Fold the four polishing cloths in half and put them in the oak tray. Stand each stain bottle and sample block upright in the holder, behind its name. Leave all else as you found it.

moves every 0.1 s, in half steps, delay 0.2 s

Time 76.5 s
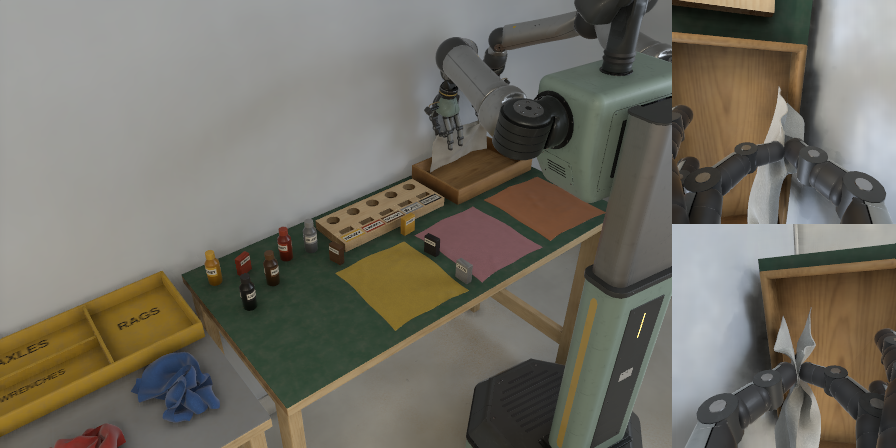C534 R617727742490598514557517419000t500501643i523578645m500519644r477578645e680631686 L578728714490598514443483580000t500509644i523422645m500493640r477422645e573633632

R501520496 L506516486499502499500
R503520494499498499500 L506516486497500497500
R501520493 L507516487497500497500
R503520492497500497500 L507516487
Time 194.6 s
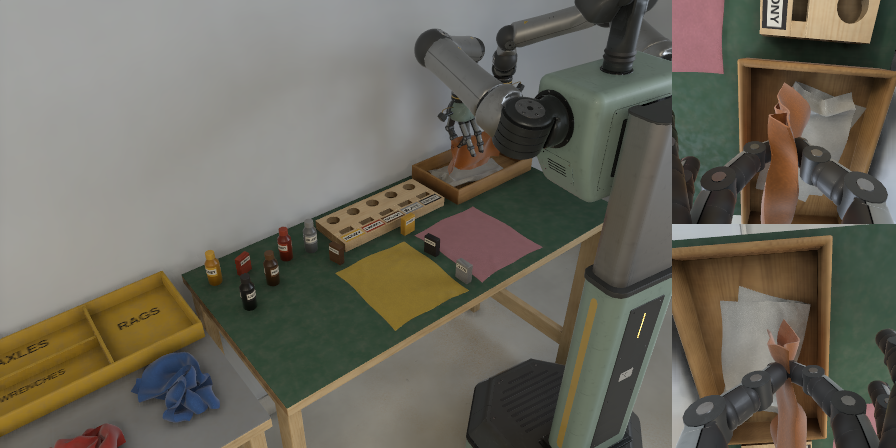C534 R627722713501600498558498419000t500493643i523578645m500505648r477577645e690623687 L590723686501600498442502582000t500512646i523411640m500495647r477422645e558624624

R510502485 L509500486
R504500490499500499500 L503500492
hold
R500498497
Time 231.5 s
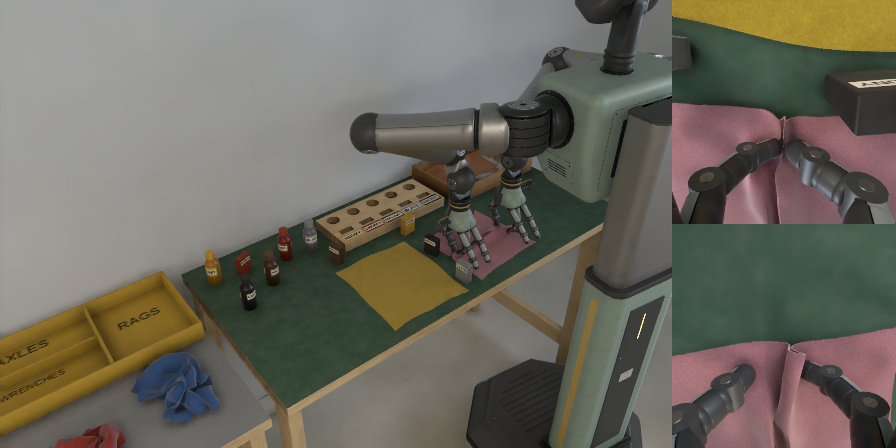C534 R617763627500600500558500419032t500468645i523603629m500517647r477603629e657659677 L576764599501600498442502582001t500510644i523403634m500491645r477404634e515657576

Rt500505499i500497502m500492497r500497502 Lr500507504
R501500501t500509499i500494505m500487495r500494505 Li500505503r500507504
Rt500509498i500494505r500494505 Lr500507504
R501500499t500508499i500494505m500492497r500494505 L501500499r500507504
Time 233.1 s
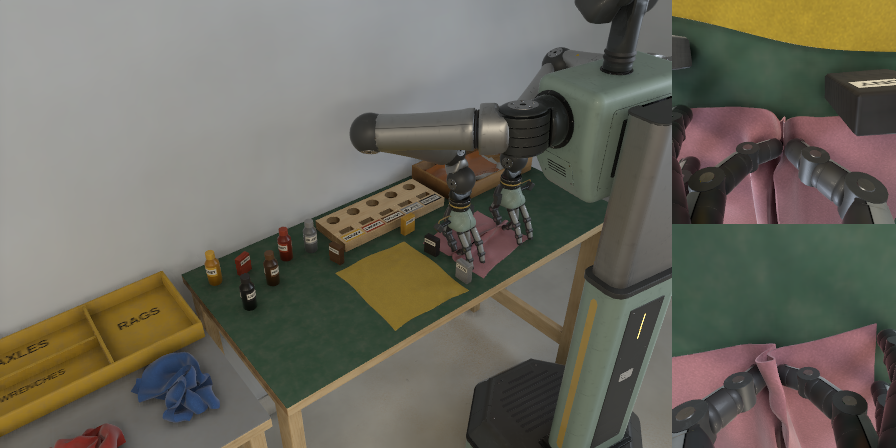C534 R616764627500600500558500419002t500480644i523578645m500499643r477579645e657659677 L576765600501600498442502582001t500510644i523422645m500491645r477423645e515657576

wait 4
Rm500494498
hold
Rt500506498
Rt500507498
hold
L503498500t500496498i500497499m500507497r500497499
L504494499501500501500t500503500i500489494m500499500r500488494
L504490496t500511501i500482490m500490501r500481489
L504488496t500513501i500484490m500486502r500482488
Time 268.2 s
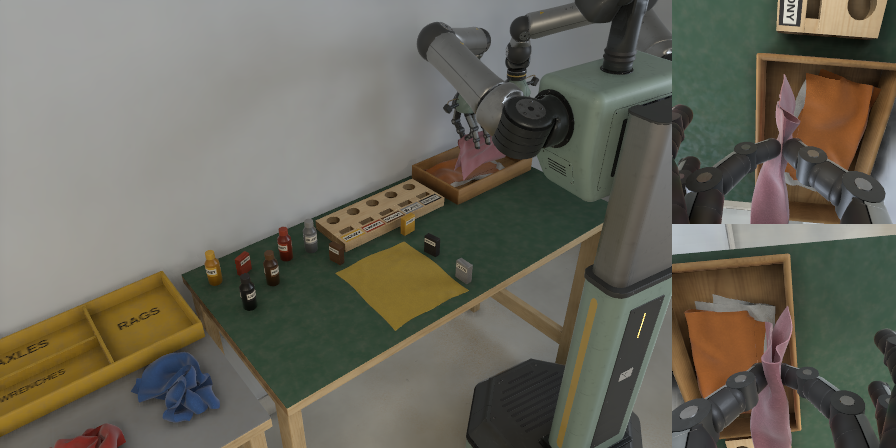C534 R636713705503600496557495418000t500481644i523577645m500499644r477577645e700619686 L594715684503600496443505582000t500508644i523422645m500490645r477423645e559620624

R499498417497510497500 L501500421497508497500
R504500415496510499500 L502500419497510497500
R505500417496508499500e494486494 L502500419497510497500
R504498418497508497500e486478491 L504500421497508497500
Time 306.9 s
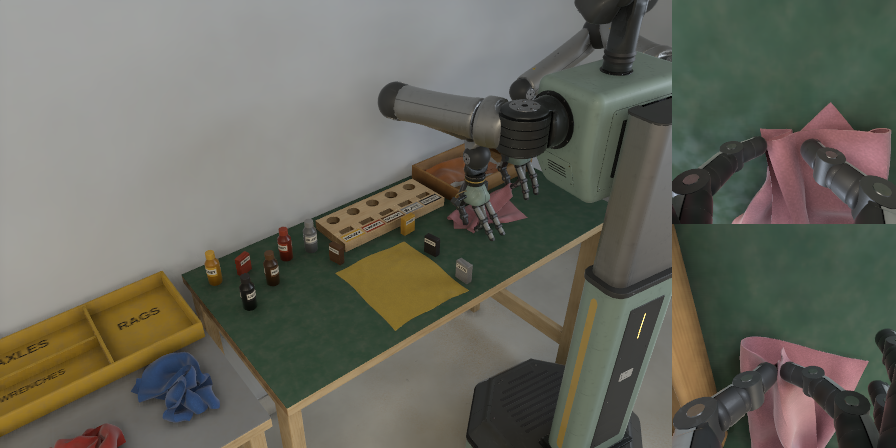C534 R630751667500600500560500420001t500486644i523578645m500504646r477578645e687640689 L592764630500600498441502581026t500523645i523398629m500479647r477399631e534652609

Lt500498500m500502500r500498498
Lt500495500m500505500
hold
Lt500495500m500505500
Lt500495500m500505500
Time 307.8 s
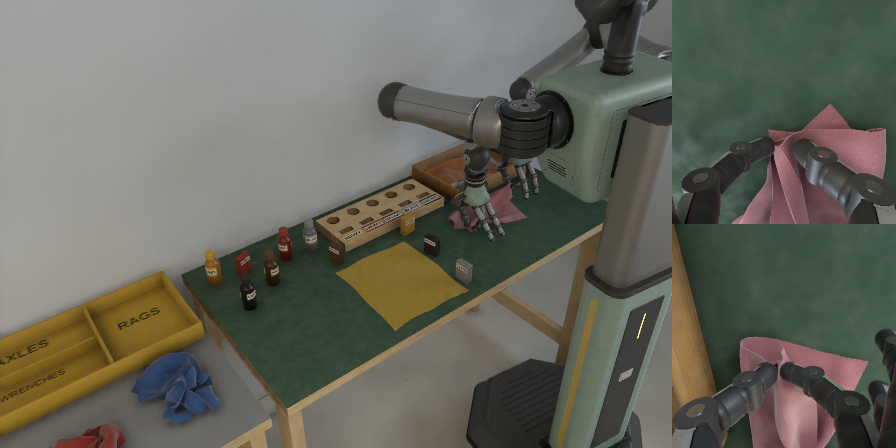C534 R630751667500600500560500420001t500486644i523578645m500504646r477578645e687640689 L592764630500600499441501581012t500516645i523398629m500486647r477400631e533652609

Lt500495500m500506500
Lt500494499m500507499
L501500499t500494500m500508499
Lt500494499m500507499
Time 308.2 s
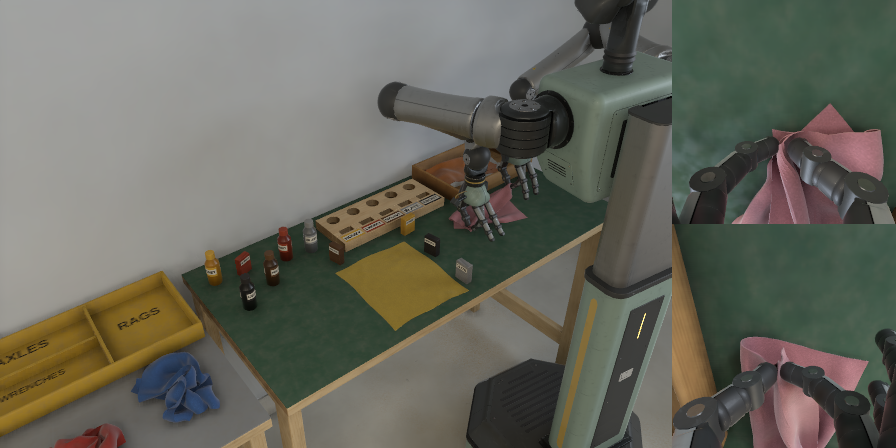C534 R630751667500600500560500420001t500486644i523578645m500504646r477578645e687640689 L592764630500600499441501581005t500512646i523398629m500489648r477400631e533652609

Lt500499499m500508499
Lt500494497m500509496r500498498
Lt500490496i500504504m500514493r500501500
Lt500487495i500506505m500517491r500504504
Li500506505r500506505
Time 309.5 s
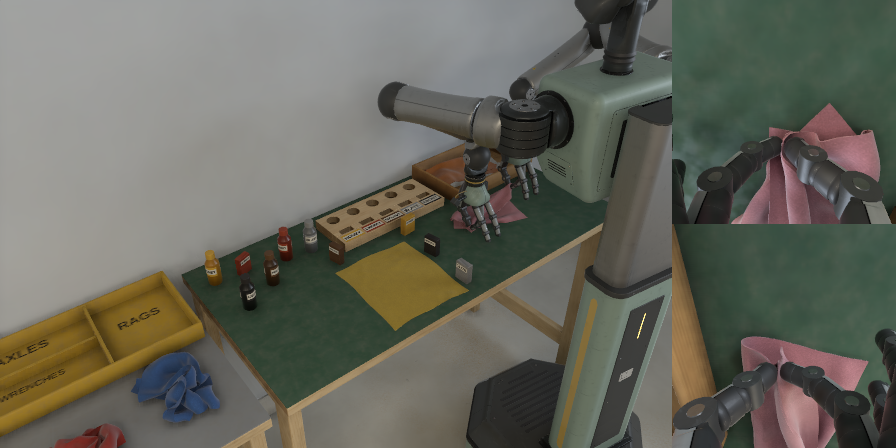C534 R630751667500600500560500420001t500486644i523578645m500504646r477578645e687640689 L592764630500600499441501581000t500510646i523411640m500492648r477414641e534652609

Li500505503r500503501
Lr500503501
R501496499 L501496499i500502501
R500490500 L500490500
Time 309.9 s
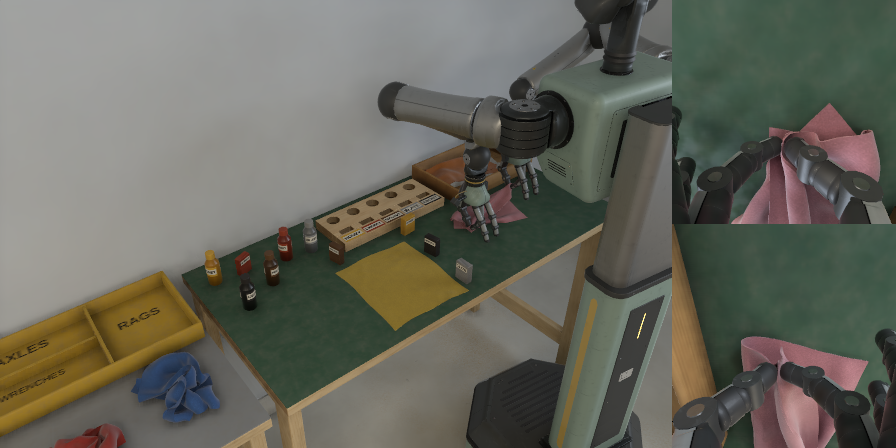C534 R630751667500600500560500420001t500486644i523578645m500504646r477578645e687640689 L592764630500600499441501581000t500510646i523416643m500492648r477420644e534652609

R500484503 L499482504
R500478506499502501500 L497474506i500501500
R501472507 L497466508501502501500
R501466510500502500500e507474499 L496460510i500501500
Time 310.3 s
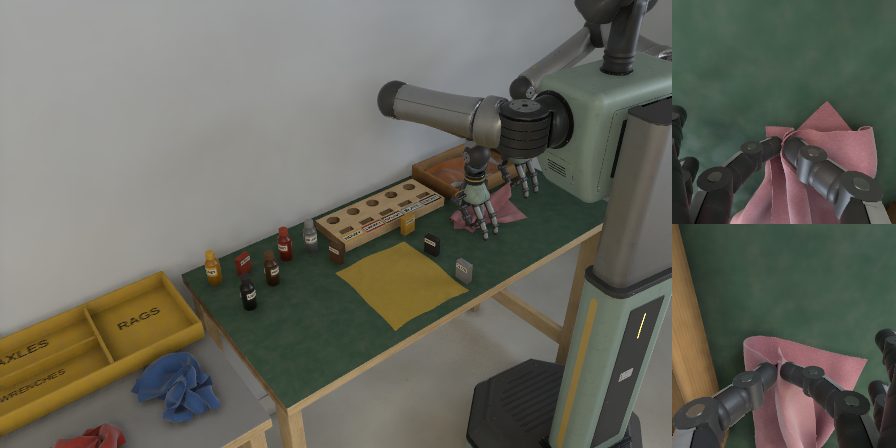C534 R630749668500600500560500420001t500486644i523578645m500504646r477578645e688638689 L592762630500600499441501581000t500510646i523418644m500492648r477422645e533650609

R501460510 L494452511i500502501
R503454511500502500500 L496446513500502500500i500503501
R506450511 L497440517
R507446513 L497436520
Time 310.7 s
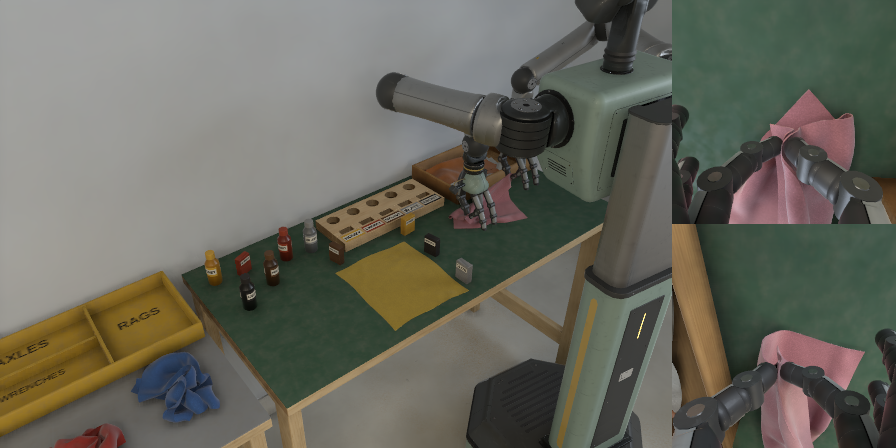C534 R630742670500600500559500419001t500486644i523578645m500504646r477578645e690633689 L590753633500600500442500581000t500510646i523420644m500492648r477422645e532644608

R507444513 L500434520e500452494
R507446513 L501436521e506450497
R508446514 L501436521
R510446516 L501436521500500500500
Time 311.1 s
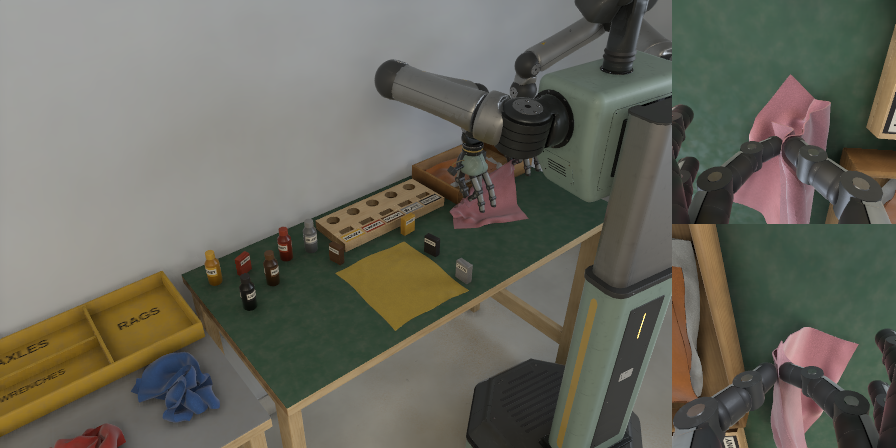C534 R631731673500600500558500419000t500486644i523578645m500503645r477578645e695626688 L590740637500600500442500582000t500509646i523423645m500492648r477422645e532635606

R511446517 L503434523e509454494
R513450519 L504436524e520440497
R514450523e521468490 L507438527e523442500
R518452524 L512440530e521458504
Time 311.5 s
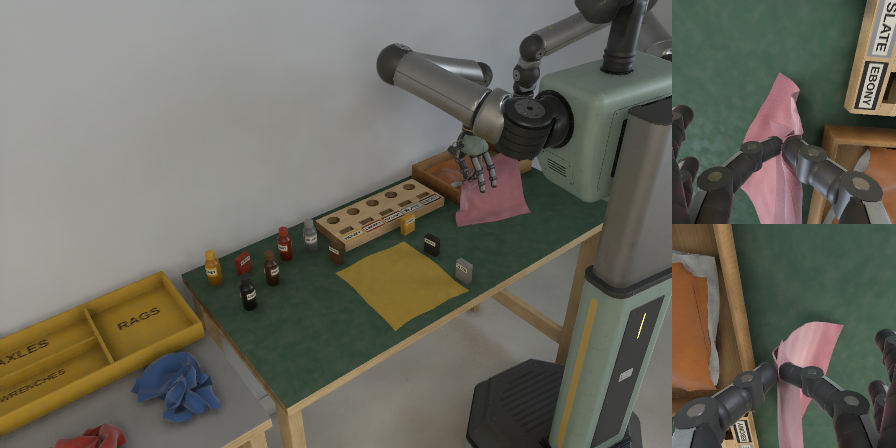C534 R633719676500600500558500418000t500486644i523578645m500503645r477578645e701620687 L590726642500600500442500582000t500509646i523423645m500492648r477422645e533625605

R517450526 L515440533e524466507
R517452526e519468485 L517442531e527466507
R515454524e514458480 L515444530e532454505
R514458520e511466483 L512450527e534454503
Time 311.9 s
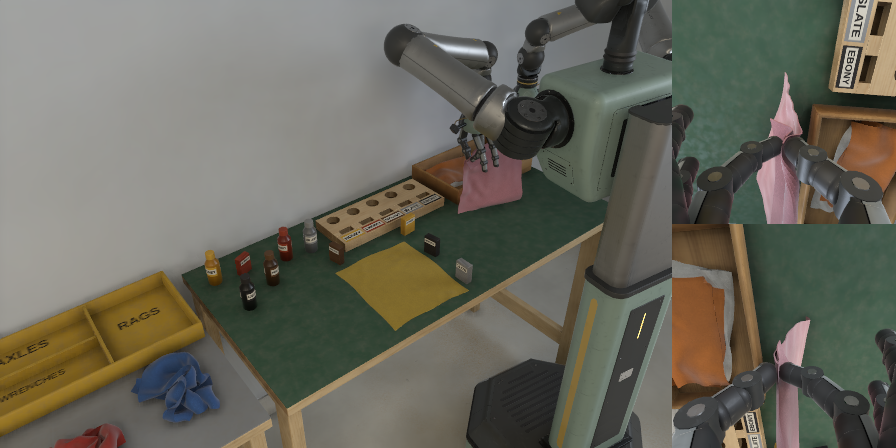C534 R636709682499600499558500418000t500486644i523578645m500503645r477578645e706614684 L592713649500600500442500582000t500509646i523423645m500492648r477422645e538614605

R511460517 L512454524e528466503
R513466516501500499500 L511460520
R508472514 L508468517
R507478510 L507474516
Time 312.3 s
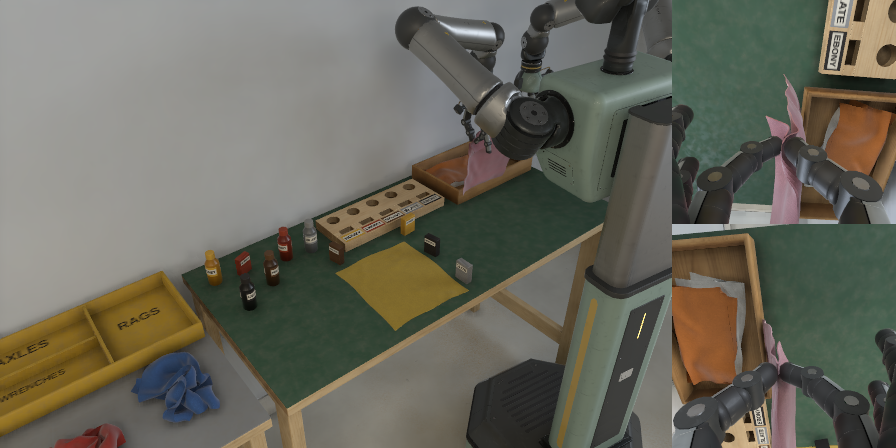C534 R639699687499600499558500418000t500486644i523578645m500503645r477578645e710606681 L595701655500600500442500582000t500509646i523423645m500492648r477422645e545605606

R504484507 L504480510
R504488504 L503484506
R503492500 L501490501
L501496499
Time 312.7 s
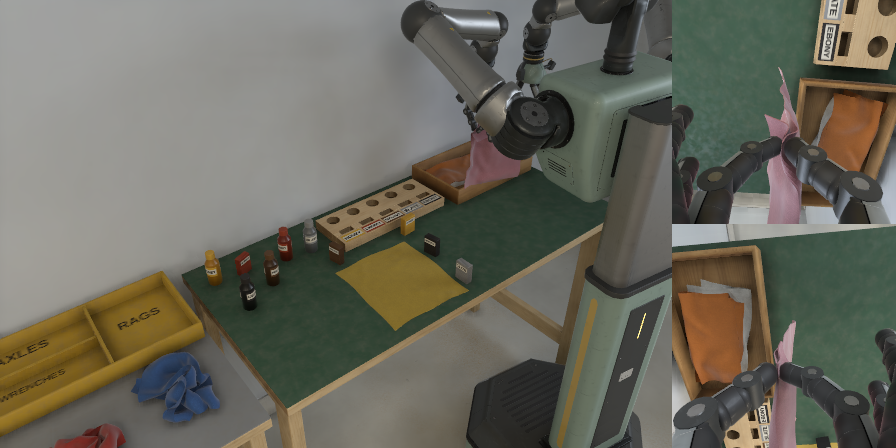C534 R641695690500600500558500418000t500486644i523578645m500503645r477578645e712604679 L597696659500600500442500582000t500509646i523423645m500492648r477422645e548602606

hold
hold
hold
hold
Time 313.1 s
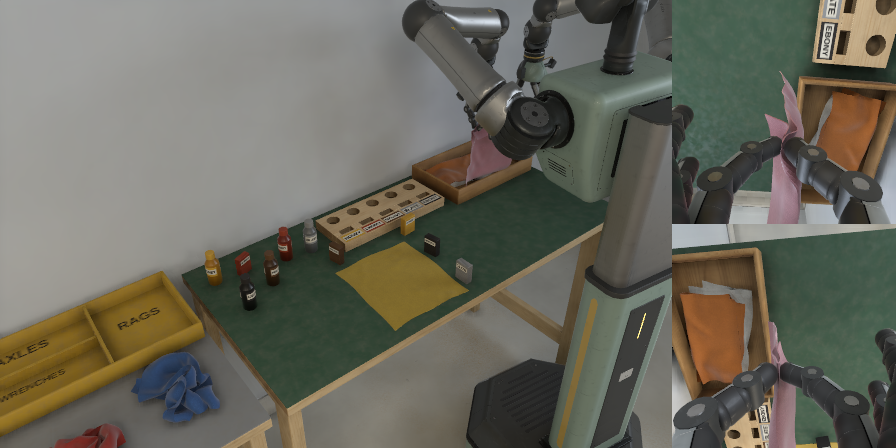C534 R641694690500600500558500418000t500486644i523578645m500503645r477578645e712604679 L597695660500600500442500582000t500509646i523423645m500492648r477422645e549602607

R499498496 L499498496
hold
hold
L500500497
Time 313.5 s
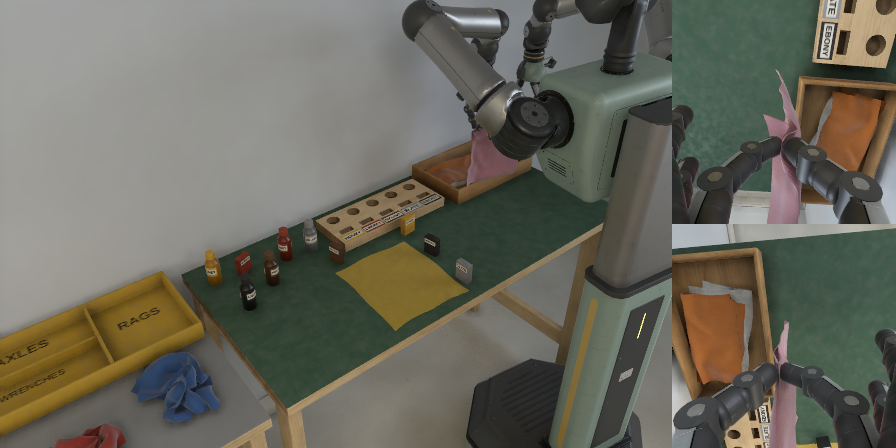C534 R641694690500600500558500418000t500486644i523578645m500503645r477578645e712604679 L597695660500600500442500582000t500509646i523423645m500492648r477422645e548602607

hold
hold
L500498497
hold
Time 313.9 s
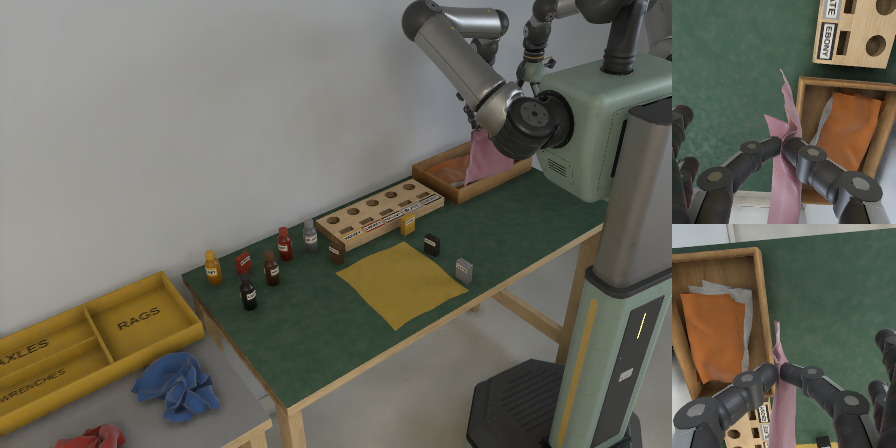C534 R641694690500600500558500418000t500486644i523578645m500503645r477578645e712604679 L597695660500600500442500582000t500509646i523423645m500492648r477422645e548602606

hold
hold
hold
hold
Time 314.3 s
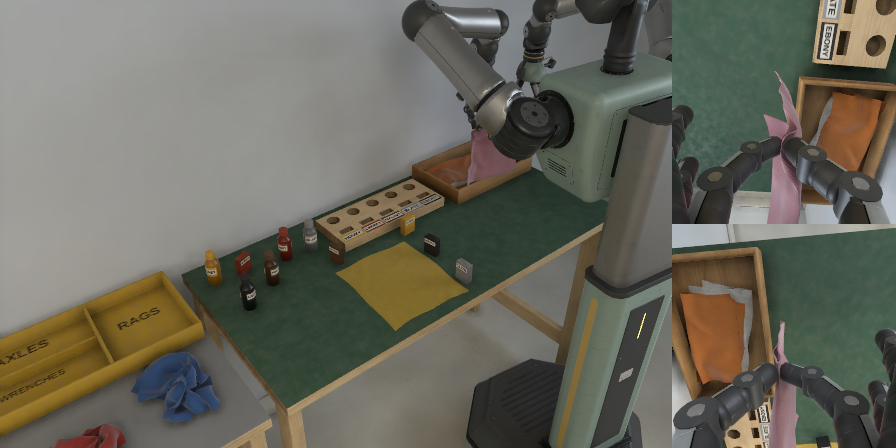C534 R641694690500600500558500418000t500486644i523578645m500503645r477578645e712604679 L597695660500600500442500582000t500509646i523423645m500492648r477422645e548602606

hold
hold
hold
hold
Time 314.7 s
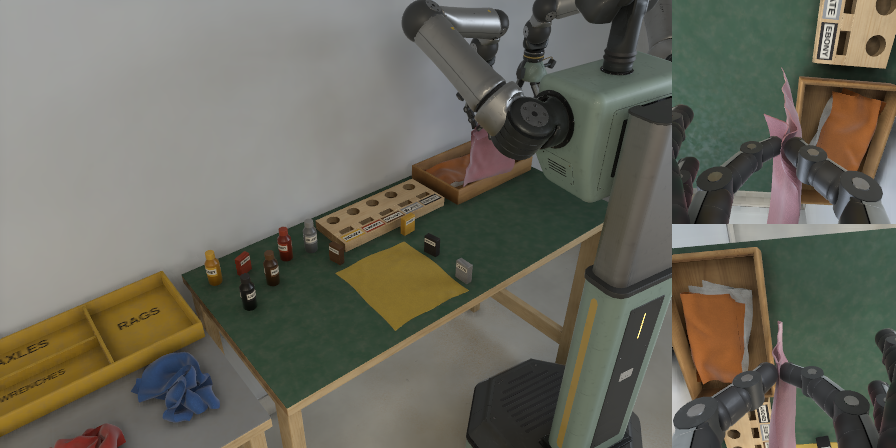C534 R641694690500600500558500418000t500486644i523578645m500503645r477578645e712604679 L597695660500600500442500582000t500509646i523423645m500492648r477422645e548602606

hold
hold
hold
hold
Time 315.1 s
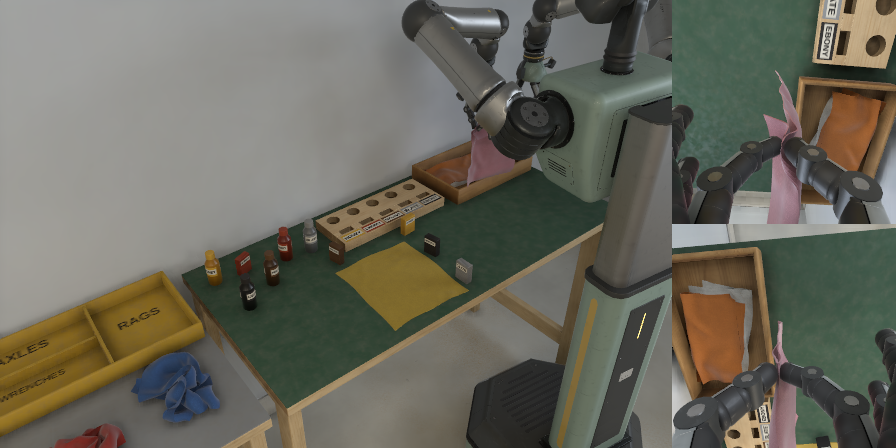C534 R641694690500600500558500418000t500486644i523578645m500503645r477578645e712604679 L597695660500600500442500582000t500509646i523423645m500492648r477422645e548602606

hold
hold
hold
hold
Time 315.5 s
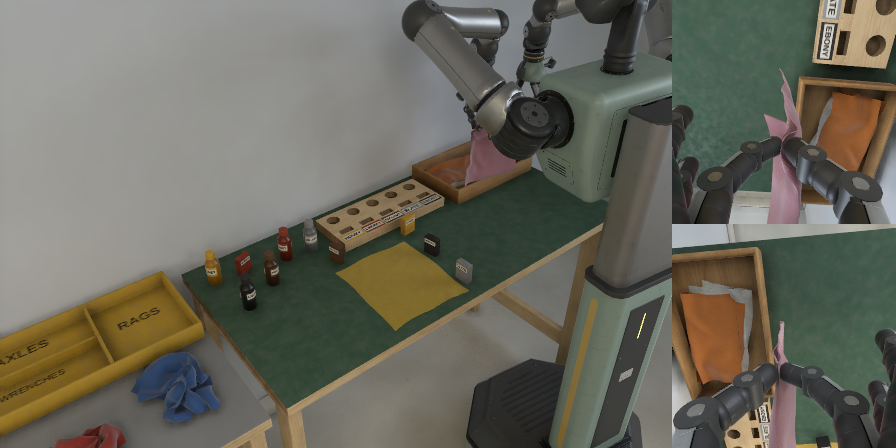C534 R641694690500600500558500418000t500486644i523578645m500503645r477578645e712604679 L597695660500600500442500582000t500509646i523423645m500492648r477422645e548602606

hold
hold
hold
hold
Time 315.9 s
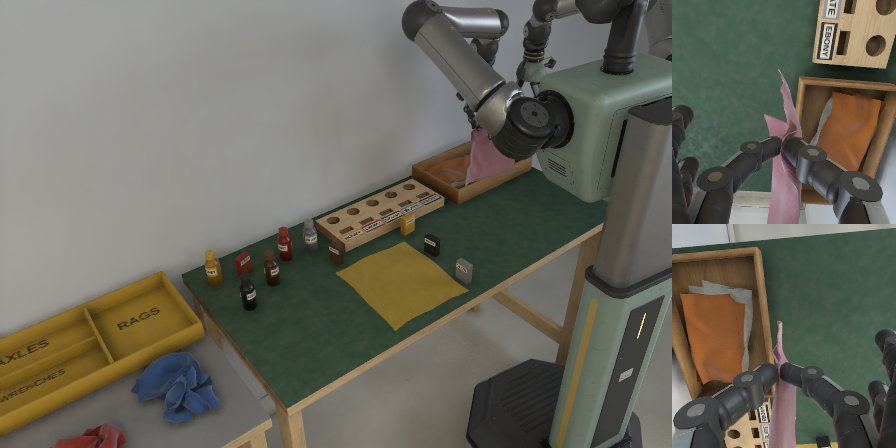C534 R641694690500600500558500418000t500486644i523578645m500503645r477578645e712604679 L597695660500600500442500582000t500509646i523423645m500492648r477422645e548602606

R500498503 L500500503
R500498508 L500500508
R498498516 L498500516
R498498521 L497502523
R497496528 L495502530
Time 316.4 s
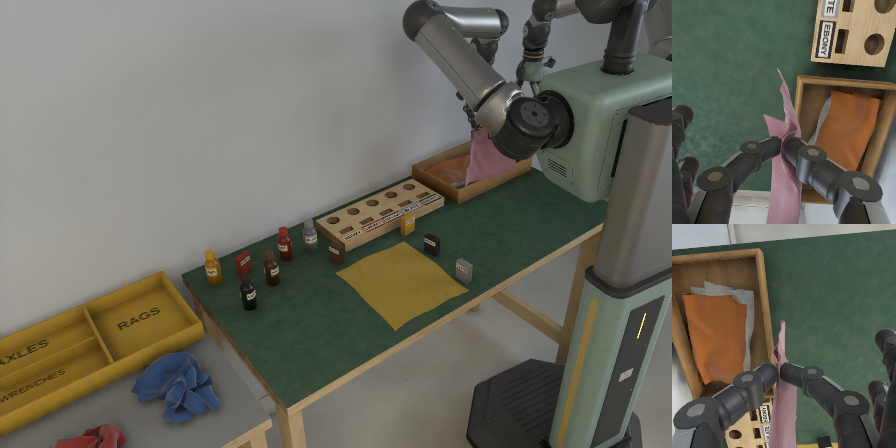C534 R641694691500600500558500418000t500486644i523578645m500503645r477578645e712604679 L597695661500600500442500582000t500509646i523423645m500492648r477422645e549602607

R495496535 L494502537
R495496541 L494502542
R497496542 L495504544
R497496542 L494504542
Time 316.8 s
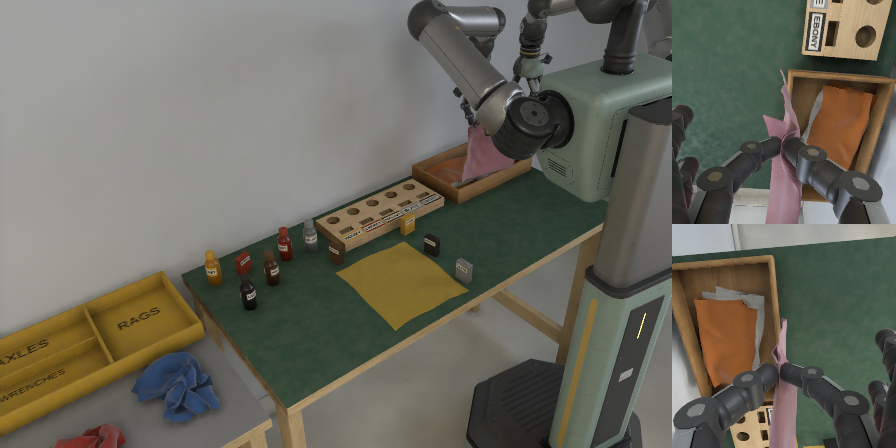C534 R640693699500600500558500418000t500486644i523578645m500503645r477578645e710604680 L596696669500600499442501582000t500509646i523423645m500492648r477422645e552603610

R497498540 L494506542
R495504535503500500500 L494510537
R494510531 L493518532
R494518523 L491524525
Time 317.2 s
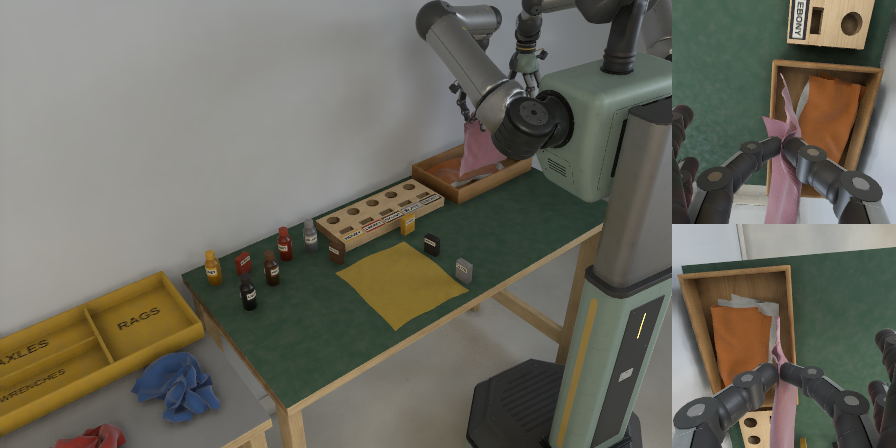C534 R639693708500600499558500418000t500486644i523578645m500503645r477578645e707605680 L595697679500600499442501582000t500509646i523423645m500492648r477422645e558605616

R494524517 L491528520e513516516
R494526511 L493528513
R497524506 L494524508
R499518501 L496518504
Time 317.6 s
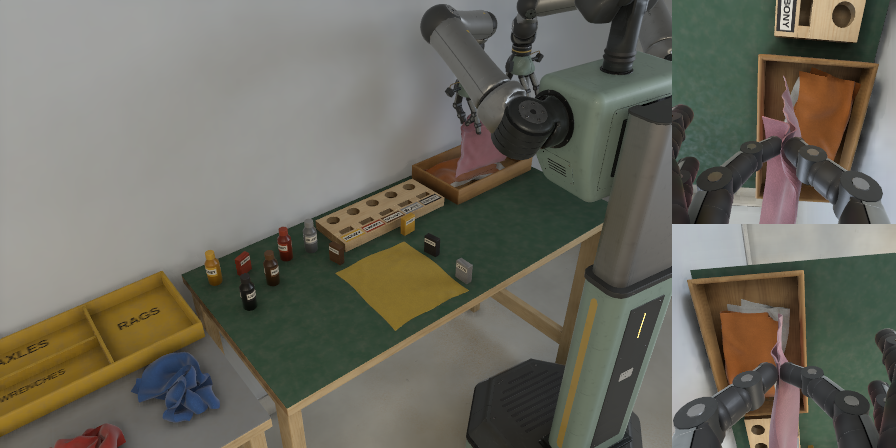C534 R638698714500600500558500418000t500486644i523578645m500503645r477578645e704608682 L593703685500600499442501582000t500509646i523423645m500492648r477422645e561608620

R497512500 L496512501
hold
hold
L500498497
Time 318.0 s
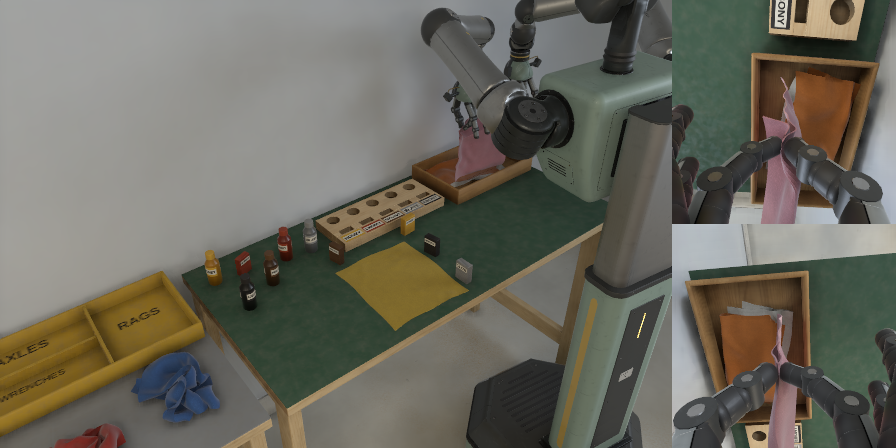C534 R638702715500600500558500418000t500486644i523578645m500503645r477578645e702610683 L592707687500600500442500582000t500509646i523423645m500492648r477422645e561611621

hold
hold
hold
hold
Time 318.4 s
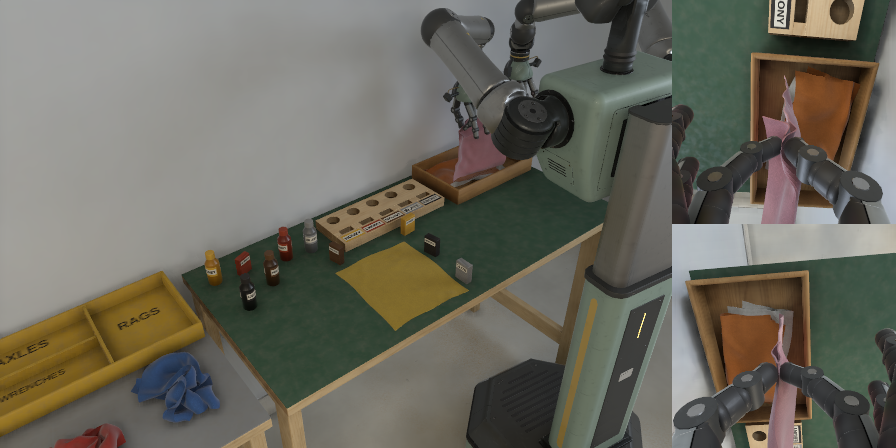C534 R638702715500600500558500418000t500486644i523578645m500503645r477578645e702610683 L592707687500600500442500582000t500509646i523423645m500492648r477422645e561611621

hold
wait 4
R500504497 L499504496
R499512499 L499510496
R497520500e484508504 L499518499
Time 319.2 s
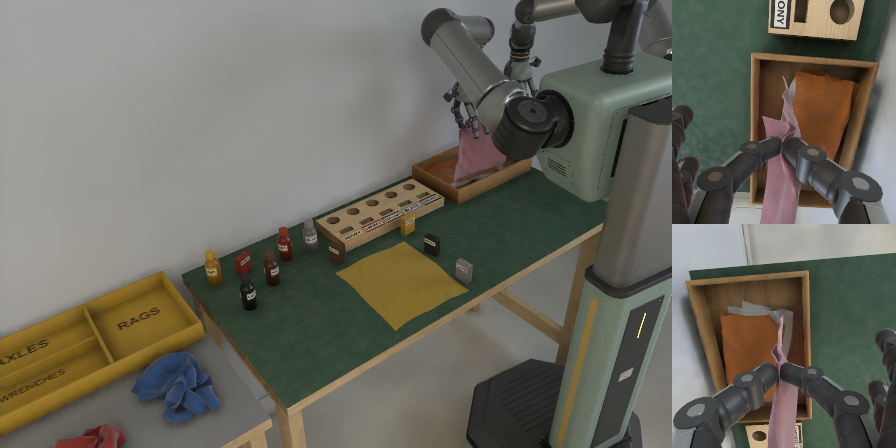C534 R638702715500600500558500418000t500486644i523578645m500503645r477578645e702610683 L592707687500600500442500582000t500509646i523423645m500492648r477422645e561611621

R496526501499498499500 L496526501
R493530507 L491532506
R489534514 L489534511501500501500
R484534518501500501500 L486534517
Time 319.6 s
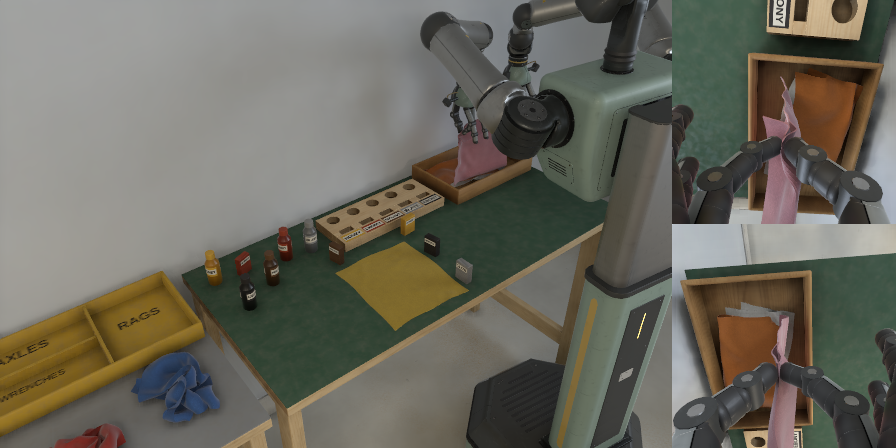C534 R637707716500600499559499419000t500486644i523578645m500503645r477578645e700612684 L592712687500600500442500582000t500509646i523423645m500492648r477422645e561614622

R483532522 L483532520503500500500
R481528524504502501500 L481528521504498501500
R479528524506500503500 L480528522506500503500
R481528524507500504500 L481528521507500504500
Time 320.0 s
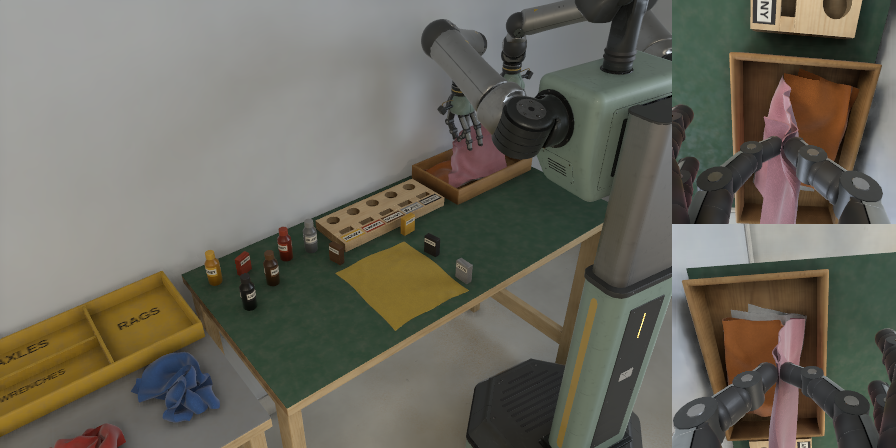C534 R633714721500600500558500419000t500486644i523578645m500503645r477578645e695617685 L588720692500600501442499582000t500509646i523423645m500492648r477422645e562619625

R480528525507500504500 L480528522507500504500
R480528525507500504500e477542508 L481528524506500503500
R480528525507500504500 L480528522504500504500
R483530525506500503500 L481528524506500506500
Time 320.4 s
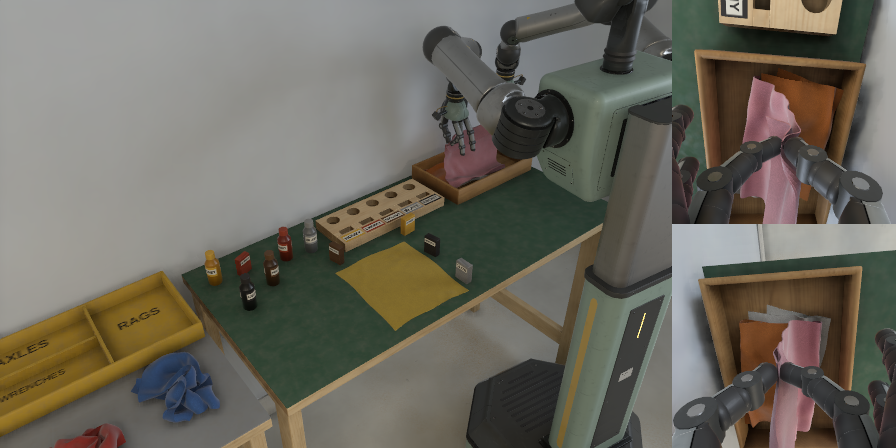C534 R629721727497600504558505419000t500486644i523578645m500503645r477578645e691622686 L584726698497600505442494581000t500509646i523423645m500492648r477422645e564624627

R481526524507500504500 L483528522507500504500
R480528522506500506500 L481528521507500504500
R480526525507500504500 L481528521507500504500e511540511
R480528525507500504500 L481528524507500504500e510542510
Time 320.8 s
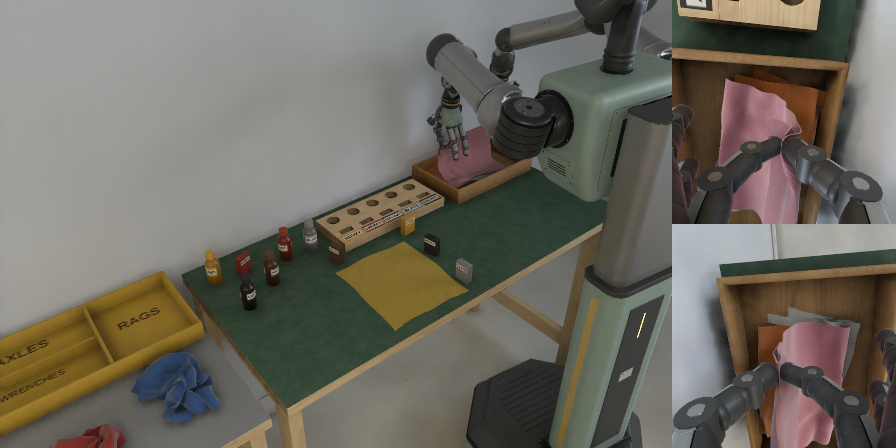C534 R624728734494599508558510419000t500486644i523578645m500503645r477578645e687629688 L580733703494599508442490581000t500509646i523423645m500492648r477422645e566629630

R479528524506500503500 L480528522506500503500
R483524520506500503500 L484522518506500503500
R487518515 L487518515e514536509
R493510510503500503500 L491512508503500503500e513534507
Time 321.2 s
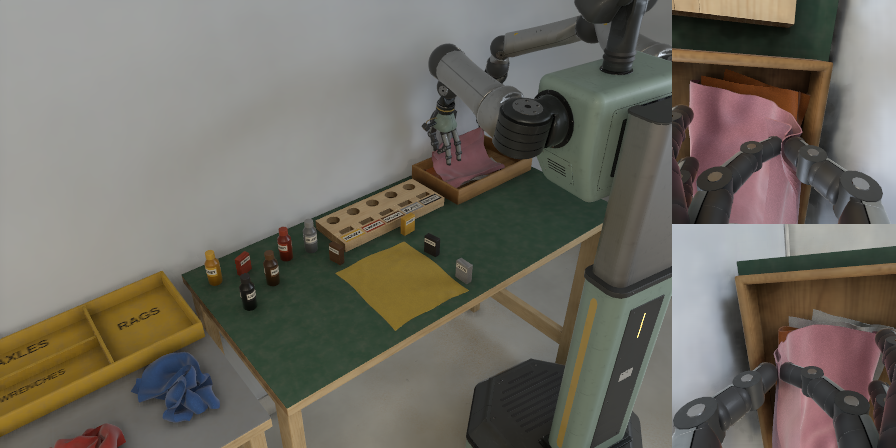C534 R620734740492599512558514420000t500486644i523578645m500503645r477578645e682635687 L576739709492599512443485580000t500509646i523423645m500492648r477422645e568637631

R494506506503500503500 L494508503503500503500
hold
R500500497
hold
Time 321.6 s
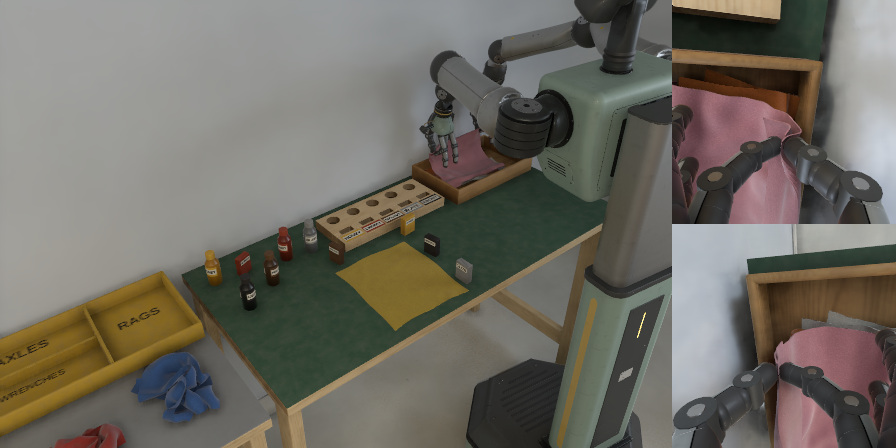C534 R618737743490599514558517420000t500486644i523578645m500503645r477578645e679638687 L574742712490598514443482580000t500509646i523423645m500492648r477422645e570641632

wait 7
R501498493499502499500 L499500496499502499500
R503502489497504497500 L500502494497502497500
R506504483493504496500 L502504490494502497500
R510506479492504494500 L502504490493504496500
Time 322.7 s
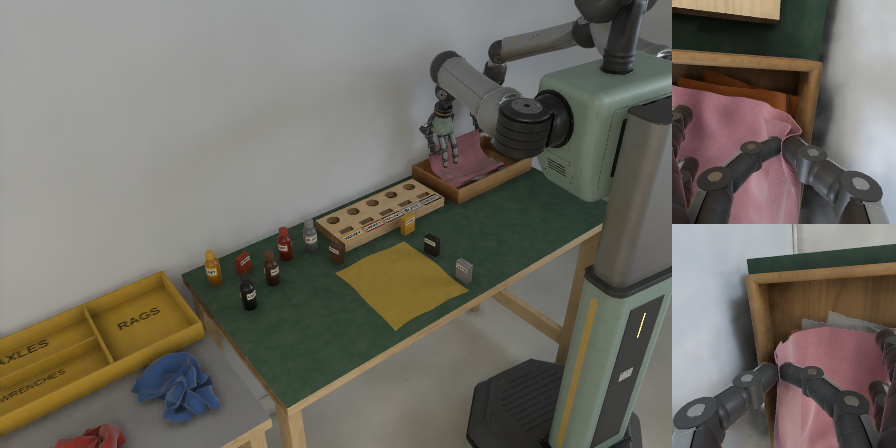C534 R618737742490599513557517420000t500486644i523578645m500503645r477578645e679638687 L574742712490599514443483581000t500509646i523423645m500492648r477422645e570642632

R513508476492506494500e484520496 L503504489492506494500
R512510475490508493500e482526496 L503504486492506494500e518524507
R513512473489508491500 L503506486492506494500e520530506
R512514472489506491500 L502510484490506493500e527528507
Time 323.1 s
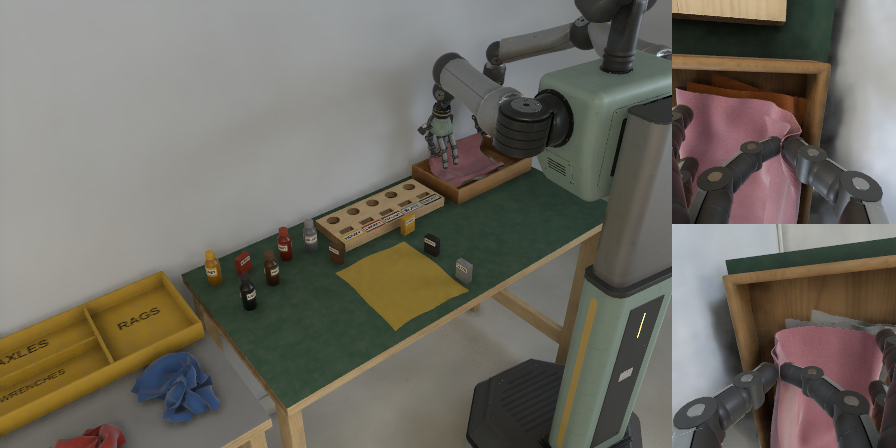C534 R620739738494600508555510417000t500486644i523578645m500503645r477578645e678640687 L575744710494599509445489583000t500509646i523423645m500492648r477422645e572643633

R510510473492506494500 L500502486490506493500e532520510
R514516469492506494500 L504508482489506494500e538526507
R514518469492506494500 L507512482490506496500
R513520468490506496500 L509514480490506496500
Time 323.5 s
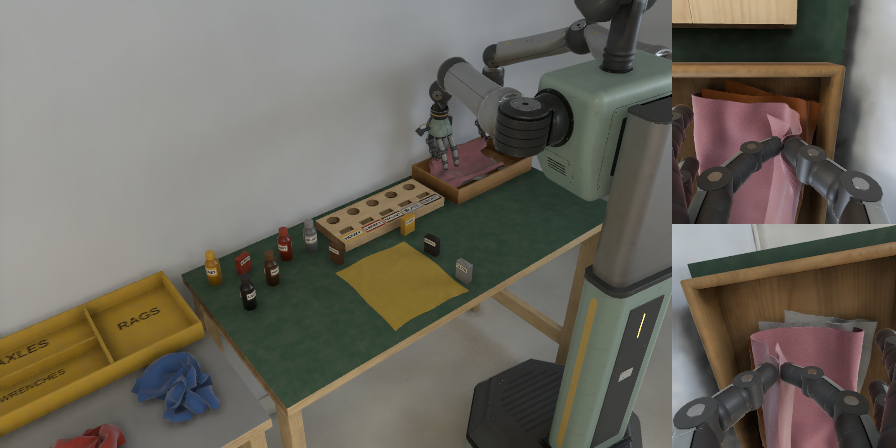C534 R622742733500600500550500414000t500486644i523578645m500503645r477578645e675642686 L575746708499600502449498586000t500509646i523423645m500492648r477422645e575647634

R513520468490506496500 L506514477492506494500
R513520468492506494500 L504516476492506494500
R512518469493506496500 L504516476490506496500
R510514473493506496500 L507512479492506497500
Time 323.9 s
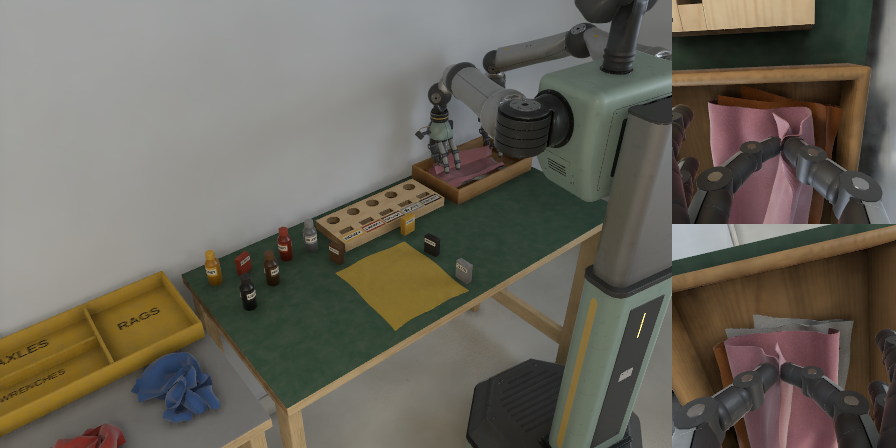C534 R625747727503600493546492412000t500486644i523578645m500503645r477578645e675645686 L577749705503600494453506588000t500509646i523423645m500492648r477422645e580651635

R512510480494504497500 L506506483494504497500
R506506486 L503504486497502497500
R503502492499500499500 L500502489
R500500494
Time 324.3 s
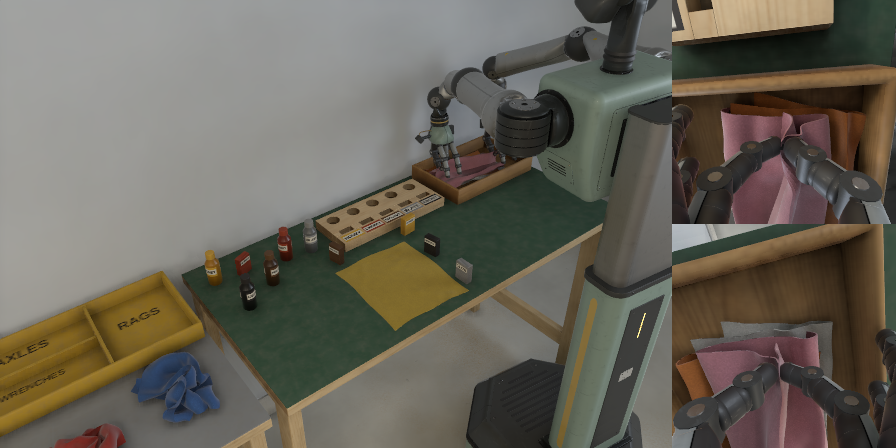C534 R627750722506599488542487410000t500486644i523578645m500503645r477578645e675648686 L578752702506599488457513589000t500509646i523423645m500492648r477422645e584655636

L499498493500500500500
hold
hold
hold
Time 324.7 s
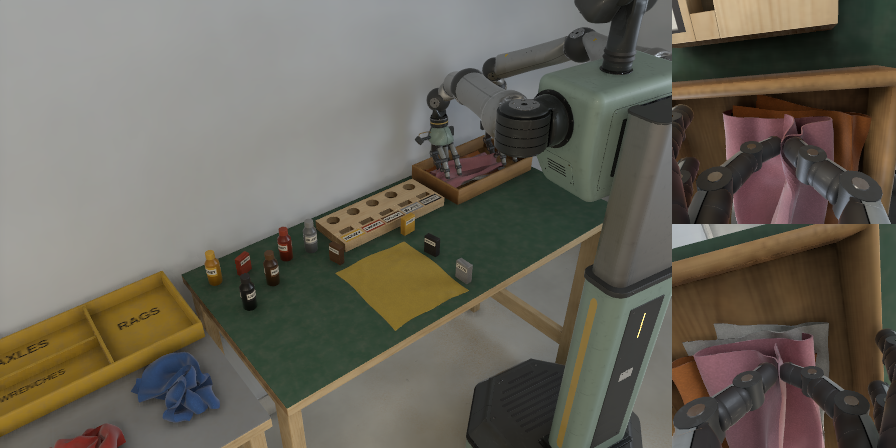C534 R628751721507599487542486411000t500486644i523578645m500503645r477578645e675648686 L578752701506599487458514589000t500509646i523423645m500492648r477422645e584655636

hold
L499496490
hold
L499496490
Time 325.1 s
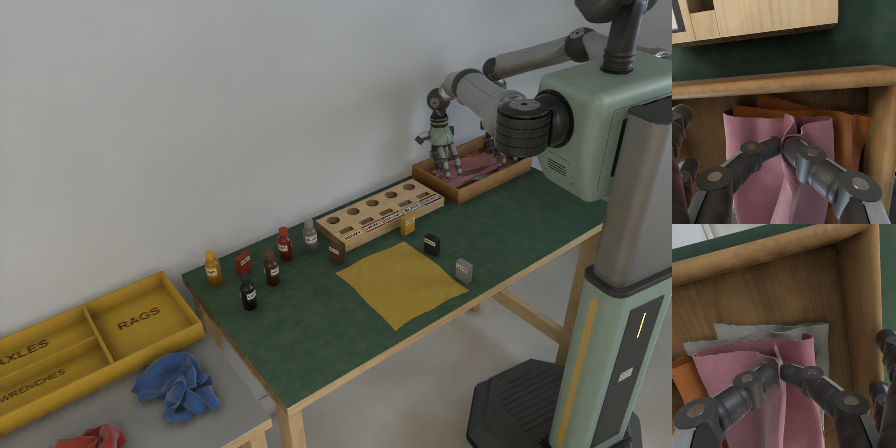C534 R628751721506599487542486411000t500486644i523578645m500503645r477578645e675648686 L578752701506599487458514590000t500509646i523423645m500492648r477422645e585656636

hold
hold
hold
R499494501501500501500 L500496494501500501500
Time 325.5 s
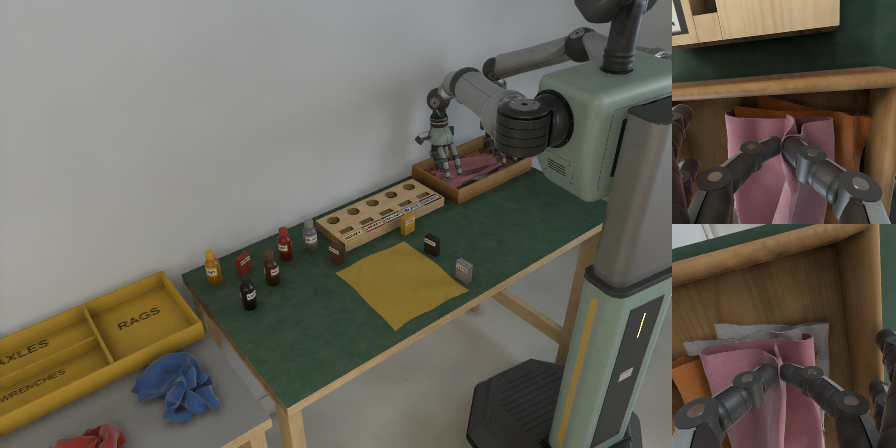C534 R628751721506599487542486411000t500486644i523578645m500503645r477578645e675648686 L578752701506599487458514590000t500509646i523423645m500492648r477422645e583655635

R496488507503498503500 L499492499504498501500
R494482514507496504500 L497486503507494504500
R491478520510494504500 L496482504508494506500
R487472527513494507500 L496476507513492507500
R483466534514492509500 L494472511515490510500
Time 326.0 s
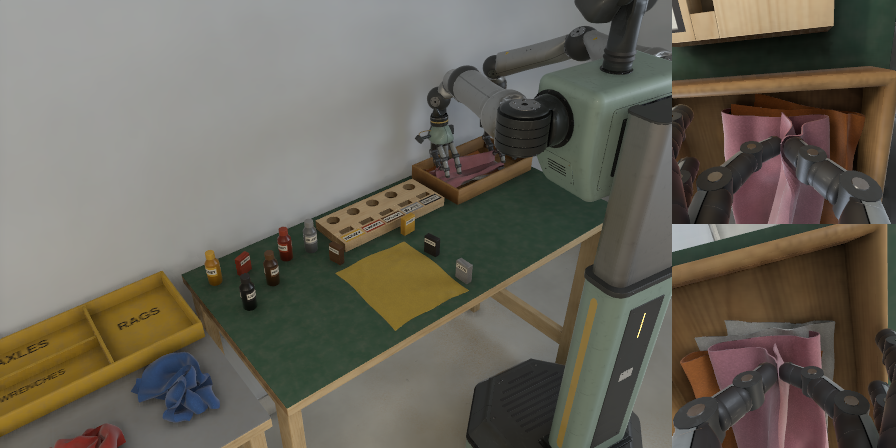C534 R627749723505599490544489411000t500486644i523578645m500503645r477578645e676647687 L578751702505599490456511589000t500509646i523423645m500492648r477422645e582653635

R480460542517490509500 L493466513517488509500
R480454542518488510500 L497460514517488509500
R487444532514490509500 L501448504511490506500
R497438514507492504500 L509438492504494501500
